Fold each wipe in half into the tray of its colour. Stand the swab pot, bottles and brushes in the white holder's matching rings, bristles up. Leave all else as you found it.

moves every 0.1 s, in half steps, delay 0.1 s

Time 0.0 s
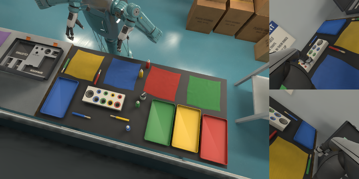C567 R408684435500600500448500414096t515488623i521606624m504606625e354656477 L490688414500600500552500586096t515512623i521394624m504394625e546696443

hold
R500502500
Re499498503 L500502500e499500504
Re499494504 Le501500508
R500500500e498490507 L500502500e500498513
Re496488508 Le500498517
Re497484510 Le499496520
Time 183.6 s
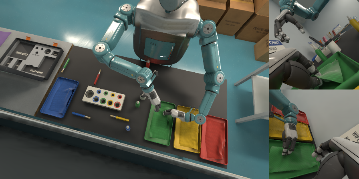C567 R537700313500600500551500414065t515507625i521587625m504587625e463658373 L564740306440579515578561487000t514462625i521448626m504451626e636693353

L492484501
L490480502
L488480502
L488480502
L487480500
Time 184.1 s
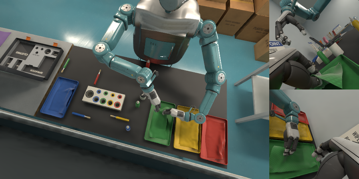C567 R537700313500600500551500414065t515507625i521587625m504587625e463658373 L562736306440579515578561487000t514462625i521448626m504451626e637692353

L487480500
L485480501e504488494
L485482501
L488486502
L492490501
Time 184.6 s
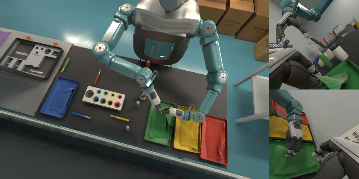C567 R537700313500600500551500414065t515507625i521587625m504587625e463658373 L558730306440579515578561487000t514462625i521448626m504451626e638689352

L496494499
hold
hold
hold
hold
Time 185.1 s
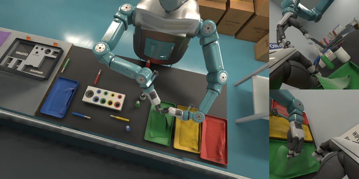C567 R537700313500600500551500414065t515507625i521587625m504587625e463658373 L557729306440579515578561487000t514462625i521448626m504451626e638689351

hold
hold
L505500502
L512500504
L518500504
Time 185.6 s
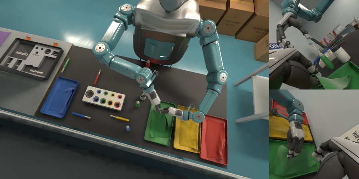C567 R537700313500600500551500414065t515507625i521587625m504587625e463658373 L557729307440579515578561487000t514462625i521448626m504451626e639689351

L523500504
L525502506
L525506504
L526510501
L523514500
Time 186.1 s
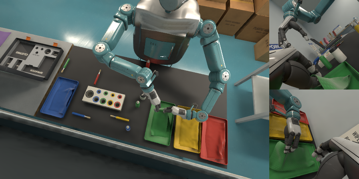C567 R537700313500600500551500414065t515507625i521587625m504587625e463658373 L563730308440579515578561487000t514462625i521449626m504451626e643689353

L519518499
L514520497
L507524495
L501524496
L498522494
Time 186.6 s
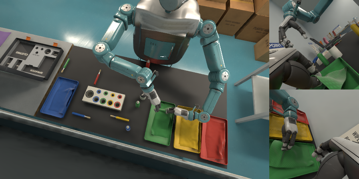C567 R537700313500600500551500414065t515507625i521587625m504587625e463658373 L568735307440579515578562487000t514462625i521448626m504451626e642691354

L498518494
L499514496
L499510496
hold
hold
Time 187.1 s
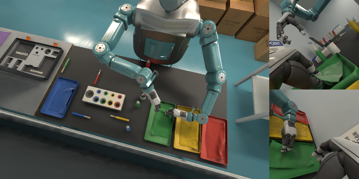C567 R537700313500600500551500414065t515507625i521587625m504587625e463658373 L567739306440579515578562487000t514461625i521448626m504451626e638692353

hold
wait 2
L498502501
L494502500
L492502501
L489502500
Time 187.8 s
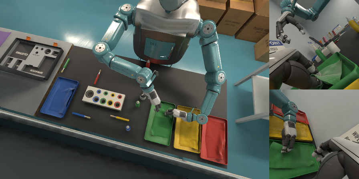C567 R537700313500600500551500414065t515507625i521587625m504587625e463658373 L566740306440579515578561487000t514461625i521448626m504451626e637693353

L487504500
L487504500
L487504500
L487504500
L489504500
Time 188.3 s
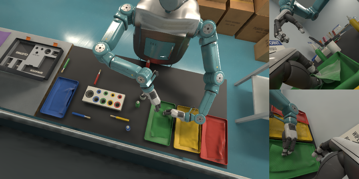C567 R537700313500600500551500414065t515507625i521587625m504587625e463658373 L563740306440579515578561487000t514461625i521448626m504451626e635693353

L494504500
L496504499
hold
hold
hold
L504496501t502483494i499510496m501506497
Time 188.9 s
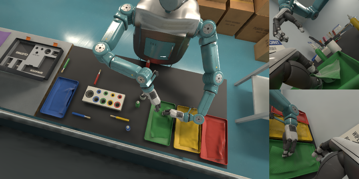C567 R537700313500600500551500414065t515507625i521587625m504587625e463658373 L562740306440579515578561487000t514461625i521448626m504451626e634693353

L506490500t501495497i500499499m500495499e514490497
L506490500t501509499i500487500m500486500
Lt501514499i500481500m500482499
Lt500517500i500483499m500484499
Lt500509500i500492499m500491499
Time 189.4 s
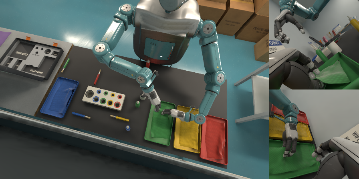C567 R537700313500600500551500414065t515507625i521587625m504587625e463658373 L563739306440579515578561487025t515473624i521432625m504434625e636692352

L504498499i500499500m500497500
L510498498
L518496498
L523494498
L525490497
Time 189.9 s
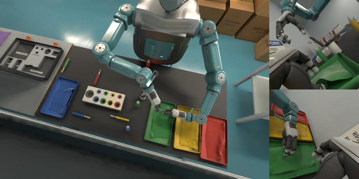C567 R537700313500600500551500414065t515507625i521587625m504587625e463658373 L566738306440579515578561487030t515476624i521431625m504431625e637692352

L523488498
L521484499
L519482499
L519482499
L519482499e511500507
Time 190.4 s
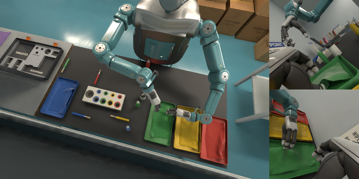C567 R537700313500600500551500414065t515507625i521587625m504587625e463658373 L572734305440579515578561487030t515476624i521431625m504431625e643690354

L521484499e511500507
L521486499
L523488498
L523486498
L523486498
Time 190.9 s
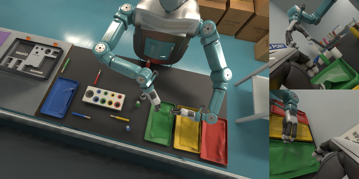C567 R537700313500600500551500414065t515507625i521587625m504587625e463658373 L577730305440579515578561487030t515476624i521431625m504431625e645689355

L521486499
L518488498
L516490498
L513492500
L508496499
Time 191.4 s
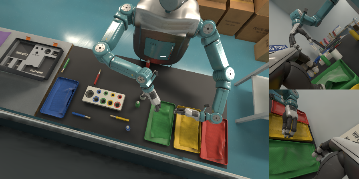C567 R537700313500600500551500414065t515507625i521587625m504587625e463658373 L582727305440579515578561487030t515476624i521431625m504431625e649687356

L504498501
hold
L500500500
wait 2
R508504499500504500500t500505500i500494500m500494500 L508500499t500505500i500494500m500494500
R516508496500510500500t500511500i500489500m500489500 L516500498t500507500i500492500m500492500
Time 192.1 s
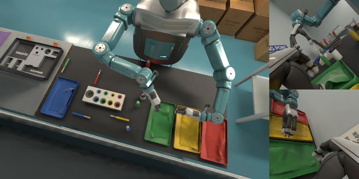C567 R537700313500600500551500414065t515507625i521587625m504587625e463658373 L583727305440579515578561487030t515476624i521431625m504431625e649687356

R524516496500516500500t500503500i500498500m500499500 L528502496
R532520495500520500500t500509499i500495500m500498500 L534504494i500497500m500497500
R540526494500526500500t500502500i500496500m500496500 L537502495
R549528493500532500500t500503500m500495500 L537502495
R550530492498534501500t500499500i500499500m500499500 L533502497
